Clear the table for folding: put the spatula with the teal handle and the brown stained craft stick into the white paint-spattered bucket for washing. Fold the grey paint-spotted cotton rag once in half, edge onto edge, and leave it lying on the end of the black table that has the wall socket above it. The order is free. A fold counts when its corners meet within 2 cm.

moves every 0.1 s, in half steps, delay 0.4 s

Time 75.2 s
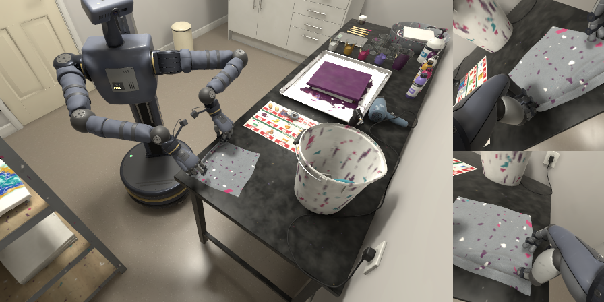C548 R471713413526595517574491433041t514518625i525575627m507574625r490540566l479539560e360665435 L495712455495600504421493561000t515461624i521452625m504452626r487453622l472451609e515657541

R496502499502500498500
R498504498504500497500
R498510498
R500516500
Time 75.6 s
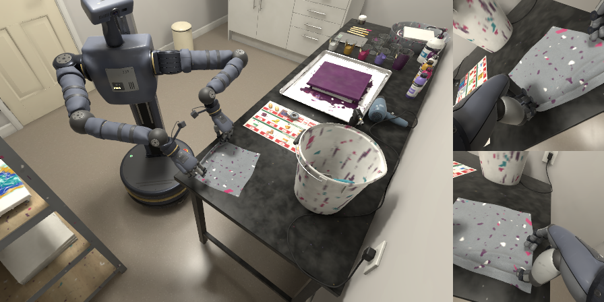C548 R470714413528594520573493432045t515517625i524577626m506577625r490540566l479539560e359666434 L495712455495600504421493561000t515461624i521452625m504452626r487453622l472451609e515657541

R500520500
R500520502
R500520500
R500522500
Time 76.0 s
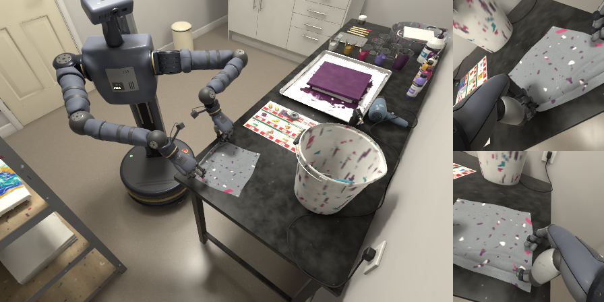C548 R469715413530593522573493432045t515517625i524577626m506577625r490540566l479539560e358667434 L495712455495600504421493561000t515461624i521452625m504452626r487453622l472451609e515657541

R498516500
hold
Rt499499500
Rt498498500
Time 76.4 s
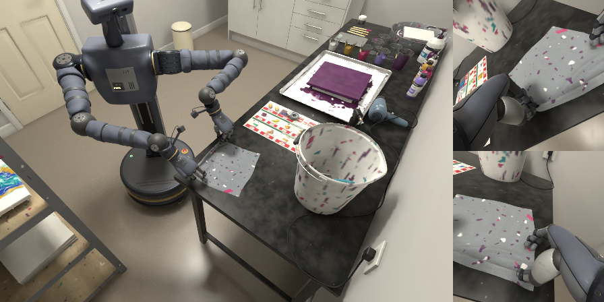C548 R470719413530593522573493432045t515517625i524577626m506577625r490540566l479539560e359670435 L495712455495600504421493561000t515461624i521452625m504452626r487453622l472451609e515657541

Rt498501500i500498500m500499500
R502510500t499504500i500495500m500495500
R502508498500500502500i500495500
R504508497i500495500m500495500
R504508497498502498500t499505500i500495500m500496500
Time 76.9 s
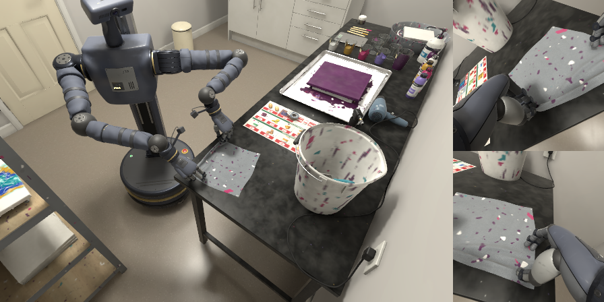C548 R469720413529593523573494432044t516518624i524577626m506577625r490540566l479539560e359670435 L495712455495600504421493561000t515461624i521452625m504452626r487453622l472451609e515657541

R502508498i500495500m500496501
R502508498498500498500t499505500i500494500m500496501
Rt499505500i500494500m500495500
R502508498498500498500t498506500i500494500m500495500
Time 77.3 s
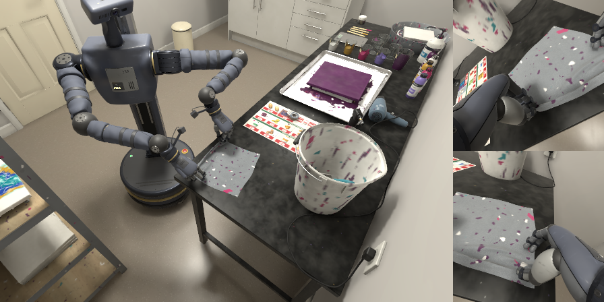C548 R470720413529593523573494432037t516519625i524571626m506572625r490540566l479539560e360670436 L495712455495600504421493561000t515461624i521452625m504452626r487453622l472451609e515657541

R502508498497500496500i500494500m500495500
R501508496497500496500t498506500i500494500m500495500
R501510496497500496500t498507500i500494500m500495500
R501510496495500495500t498507500i500494500m500495500
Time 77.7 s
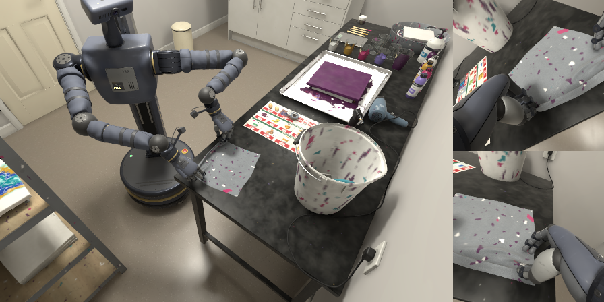C548 R470720412530593522573493432028t517523625i524564626m506567625r490540566l479539560e359670436 L495712455495600504421493561000t515461624i521452625m504452626r487453622l472451609e515657541

Rt498507499i500494500m500495500
R501510496497500496500t498508499i500494500m500495500
R501510496497502496500t497507499i500493499m500494500
R501508496i500493498m500495500
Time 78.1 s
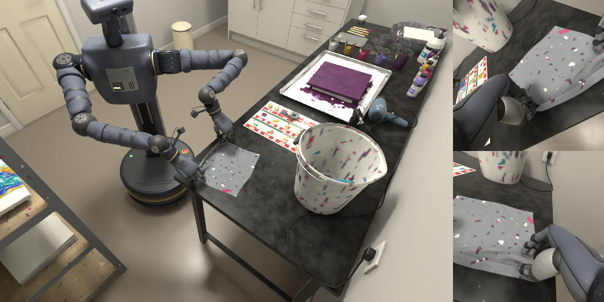C548 R471720412533592520573489432016t517528625i524557626m506561625r490540566l479539560e359671435 L495712455495600504421494561000t515461624i521452625m504452626r487453622l472451609e515657541

Rt499505500m500495500
Rt500505500m500495500
Rt500506500m500495500
Rt500507500m499494500
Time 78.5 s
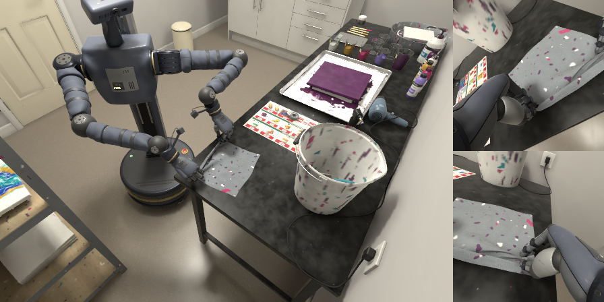C548 R471720411536592518572485432001t516536624i524550626m507555625r490540566l479539560e358672435 L495712455495600504421493561000t515461624i521451625m504452626r487453622l472451609e515657541

Rt500508499
Rt501509497i498497499m499496498
Rt501515495i497494498m499493496r500500497l501501498
Rt502520493i496491497m499490495
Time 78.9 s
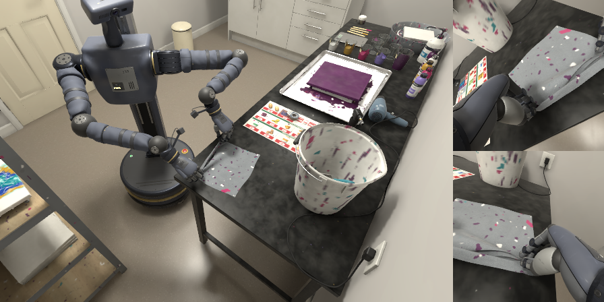C548 R471720411536592518572485432000t515537625i525549625m507552626r490540566l479539560e358672435 L495712455495600504421493561000t515461624i521451625m504452626r487453622l472451609e515657541

Rr500500497l501500497
Rr500500497l501500497
R498508500t502519493r500500497
R498502500r500500497l500500498
R498496500r500500497l500500498
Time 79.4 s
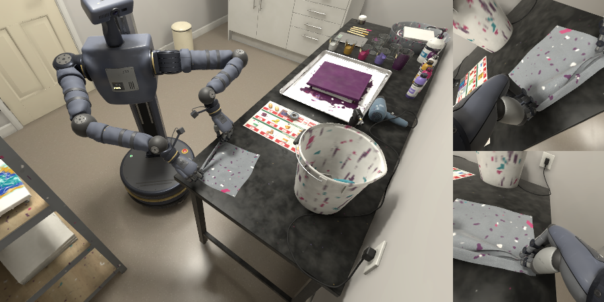C548 R472720411536592518572485432000t514539626i524549625m507552626r490540564l479540558e358672435 L495712455495600504421493561000t515461624i521451625m504452626r487453622l472451609e515657541

R498488500l500500498
R500480500t502517494i498492497m499492496r500501497l500501498
R502476502t501513496i498495498m499494497l500501498
R504478501t501511496i498495498
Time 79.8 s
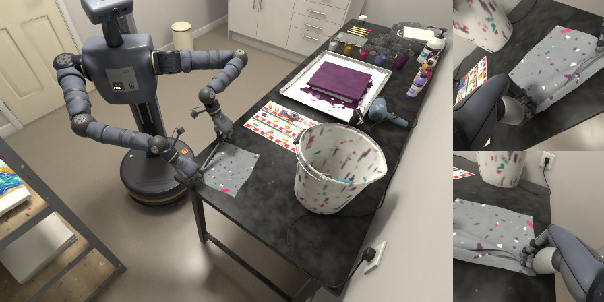C548 R471720411535592518572486432000t514538626i524549625m507552626r490540560l479539555e358671435 L495712455495600504421493561000t515461624i521452625m504452626r487453622l472451609e515657541

R504480499r499502500l500501500
R502486500
R500494500
hold
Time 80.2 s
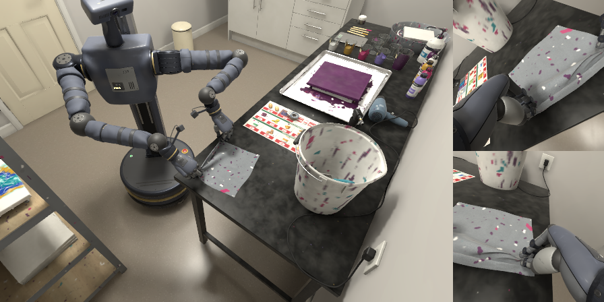C548 R472716411535592518572486432000t514538626i524549625m507551626r491541557l479540552e358669435 L495712455495600504421493561000t515461624i521452625m504452626r487453622l472451609e515657541

hold
R495480505494496503500 L498474500503500504500
R489458510488492504500 L496448501505500505500
R485444512484492504500 L494430503503502506500
R484440514485490506500 L492424503503502504500
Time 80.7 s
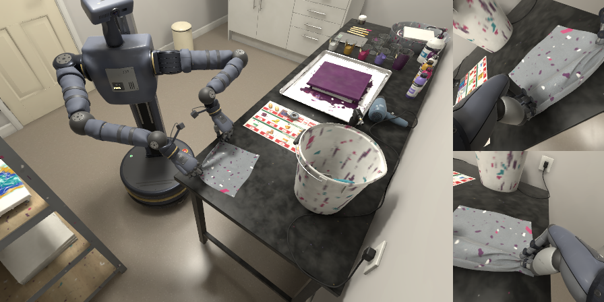C548 R472713411535592518572486432000t514537625i523548625m506550626r490542558l478541552e358668434 L495712455495600504421493561000t515461624i521452625m504452626r487453622l472451609e515657541

R484438516483490506500 L493424505502502502500
R484440516483490506500 L491426505500502502500
R478442517485490506500 L489432508
R475444522487492506500 L485436510500502502500
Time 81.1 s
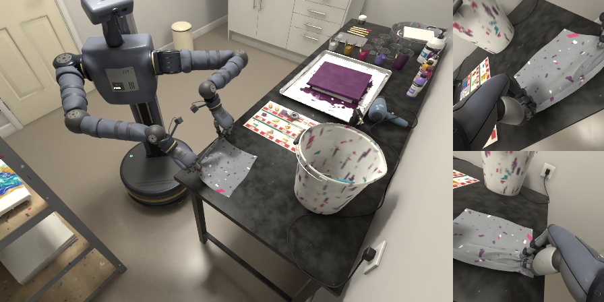C548 R470706413533594513575483436000t514537625i523548625m506550626r490542558l478541552e356663432 L494702455491599506422490561000t515461624i521452625m504452626r487453622l472451609e515657541

R471448524488492504500e475470491 L483444512e505494491
R471452526488492504500t502514497 L482452513503502504500e504496481
R469456524489494506500t502513497 L482456513503502504500
R471456524491494505500 L483456512
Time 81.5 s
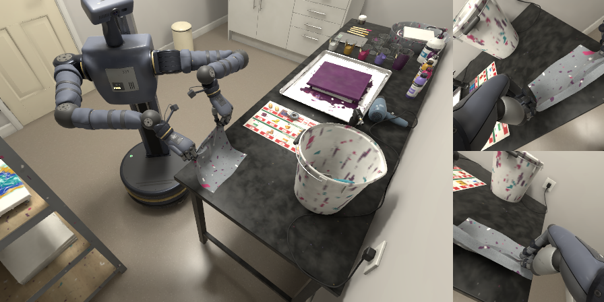C548 R466693416528596503580479444000t514537625i523548625m506550626r490542558l478541552e352653430 L492686456490599506423488562000t515461624i521452625m504452626r487453622l472451609e515656538

R478456517490492503500t502514496i499495498 L485456512500502500500
R489458512488492504500t501512496i499496498e492454503 L489458508498502500500
R497460504e501442508 L494460503
R500464502 L500464502
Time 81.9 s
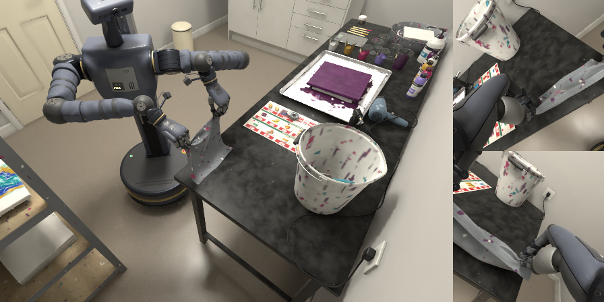C548 R460682421524597495584476451000t514538626i524548625m506551626r490542558l478541552e347646428 L488675459488599507424486563000t515461624i521452625m504452626r487453622l472451609e516654534

R500472500 L500472500
R498480498 L500480498
R500490498 L500488498
R500496500
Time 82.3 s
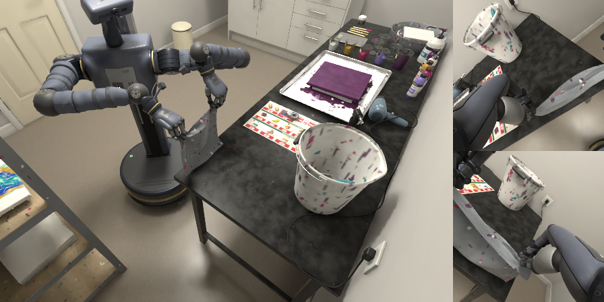C548 R456673423522597490586475456000t514537626i524548625m506551626r490542558l478541552e344636428 L486666461488599506425487564000t515461624i521452625m504452626r487453622l472451609e517651532

hold
hold
hold
hold
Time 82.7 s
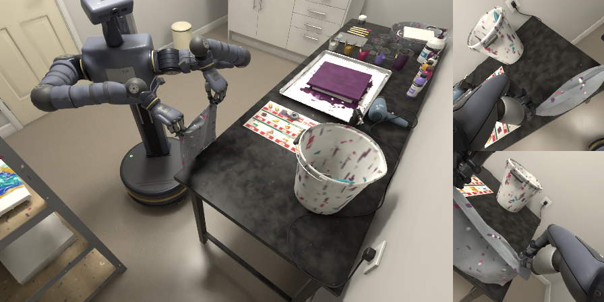C548 R456669423523597490586475456000t514537626i524548625m506551626r490542558l478541552e344633429 L486661461488599506425487564000t515461624i521452625m504452626r487453622l472451609e517649530

hold
hold
hold
hold
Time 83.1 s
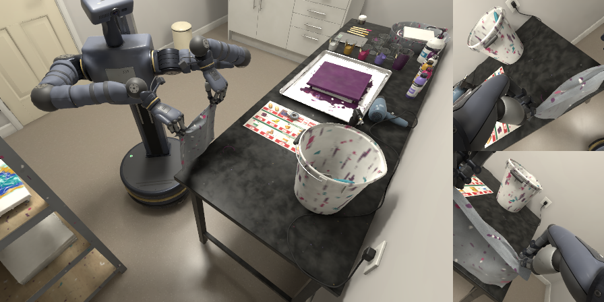C548 R457669423522597490586475456000t514537626i524548625m506551626r490542558l478541552e344633429 L486661461488599506425487564000t515461624i521452625m504452626r487453622l472451609e517649530

hold
hold
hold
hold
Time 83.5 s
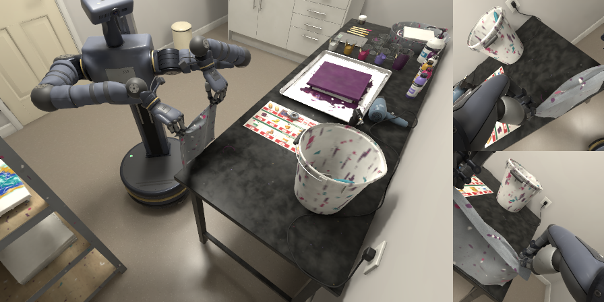C548 R457669423522597490586475456000t514537626i524548625m506551626r490542558l478541552e344633429 L486661461488599506425487564000t515461624i521452625m504452626r487453622l472451609e517649530

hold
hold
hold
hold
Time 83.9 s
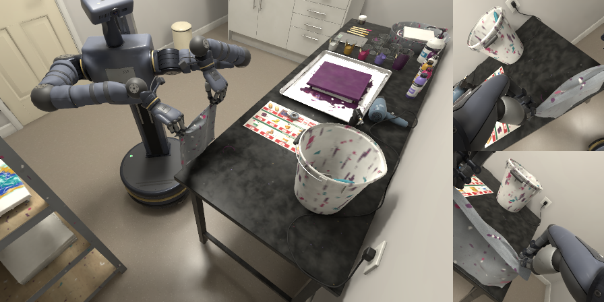C548 R457669423522597490586475456000t514537626i524548625m506551626r490542558l478541552e344633429 L486661461488599506425487564000t515461624i521452625m504452626r487453622l472451609e517649530

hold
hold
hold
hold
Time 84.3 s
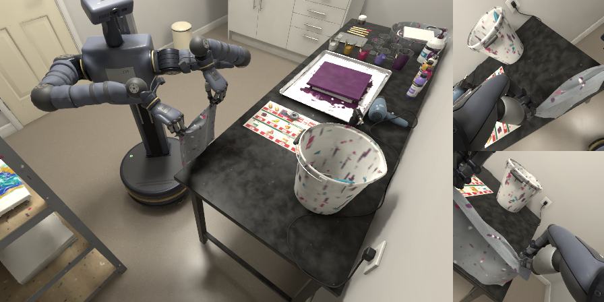C548 R457669423522597490586475456000t514537626i524548625m506551626r490542558l478541552e344633429 L486661461488599506425487564000t515461624i521452625m504452626r487453622l472451609e517649530

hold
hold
R504502497 L504500497
R524510481497500494500 L524502483500500498500
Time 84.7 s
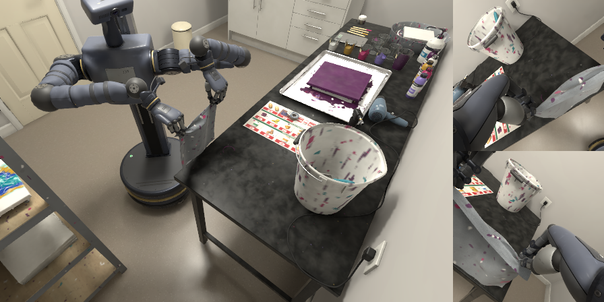C548 R457669423522597490586475456000t514537626i524548625m506551626r490542558l478541552e344633429 L486661461488599506425487564000t515461624i521452625m504452626r487453622l472451609e517649530

R546522464496500488500 L548506463497498496500
R555536456496500484500 L562522451497498496500
R555544456494498483500t502513496 L566538449497498496500
R551554459494498483500t502515496i498495499m500494497 L562552451497498494500
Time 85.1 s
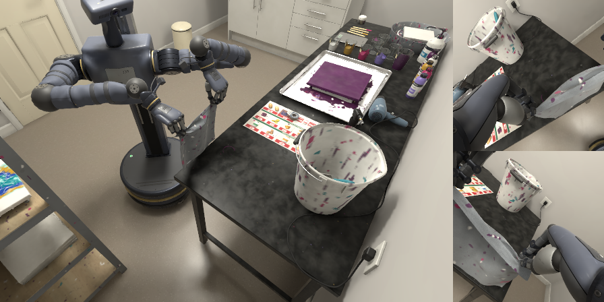C548 R457669423523597490586475456000t514537626i524548625m506551626r490542558l478541552e344633429 L487661460488599506425487564000t515461624i521452625m504452626r487453622l472451609e517649530

R549560461494500483500t502516495i498495498m499493496r500500499l500500499 L557562456497500492500
R546566464496500484500t502518494i498494497m499492496 L551566463497500494500
R540568468496500486500t502518494i497492497r500501499 L544566468497498496500
R534568471496498484500t502520493i497491497m499490495r500501499l500501499e528568516 L533566475496498497500
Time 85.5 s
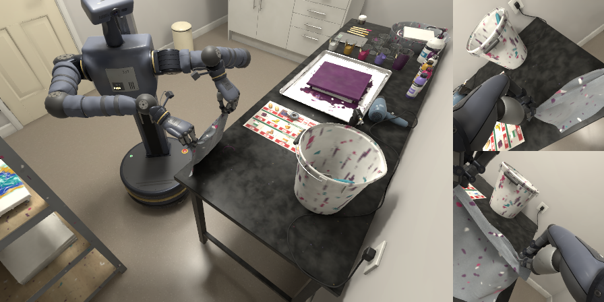C548 R468676415532594487584465458000t514537626i524548625m506551626r490542558l478541552e351641430 L498666451490599505424489564000t515461624i521452625m504452626r487453622l472451609e517650530

R529564476496498484500e523580521 L520562483
R514558486501502492500e515570520 L500556498497500496500
R500550500506504499500e506540511 L480550515497500494500
R489540508509504507500t502517494i497493497m500491496 L467546527497500494500
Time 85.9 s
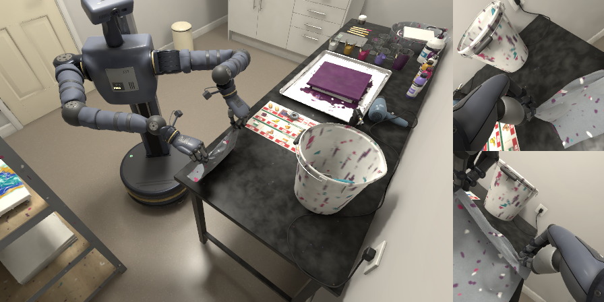C548 R479691406543589484579454460000t514539626i524549625m506552626r490543557l478541552e358654432 L511681442494600504423493563000t515461624i521452625m504452626r487453622l472451609e517651531

R483534512510506513500t502513496i498495498m500494497 L462542529497500496500
R482528513508506517500t502511496l501499501 L463538527498502498500
R483522512508504515500m500494497r500499501 L471532522498502498500e494514517
R491510507505502509500 L484518514
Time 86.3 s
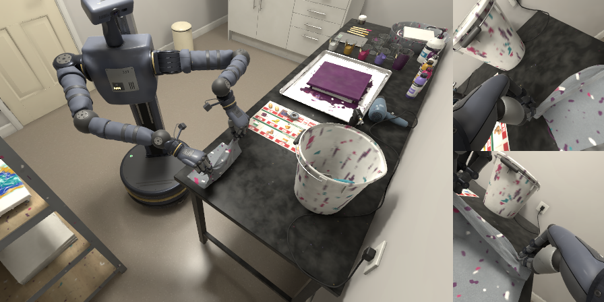C548 R482703404547587486577452458000t514539625i524549625m505551626r490543556l478542551e362667436 L510694443497600502422497563000t515461624i521452625m504452626r487453622l472451609e516653534

R496504503 L493504505
Rt501512497r500500501l500500501 L498500500
hold
hold
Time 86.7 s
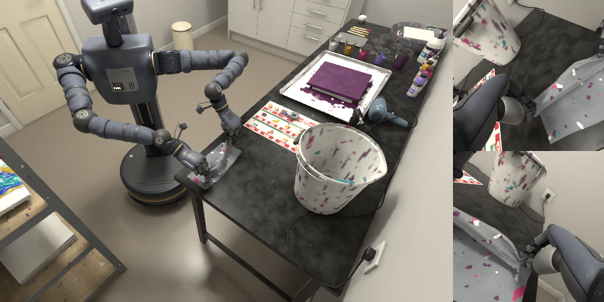C548 R478709407537592490580463452000t514538625i524549625m506551626r490543557l478541552e362666436 L503701448499600500423499564000t515461624i521452625m504452626r487453622l472451609e515656539

R505482495496498497500 L515482490
R511466490491496491500i498495498 L531466478503498504500
R515458488488494485500 L542458468
R516464486488494483500 L546462466503500504500
R513488488492496483500 L533488475503500504500
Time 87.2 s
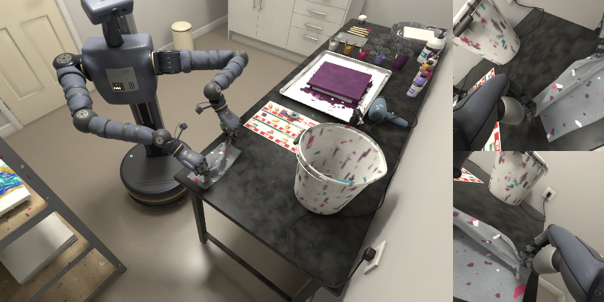C548 R478709407536593490580464452000t514538626i524549625m506552626r490542558l478541553e362666436 L503701448499600500423499564000t515461624i521452625m504452626r487453622l472451609e515656539

R507514495496498488500 L513516490
R494530503506502503500t501512496 L483534512500500498500
R483532510518508516500t501511496 L461540527497500496500
R472526516527510523500 L450540535495500495500
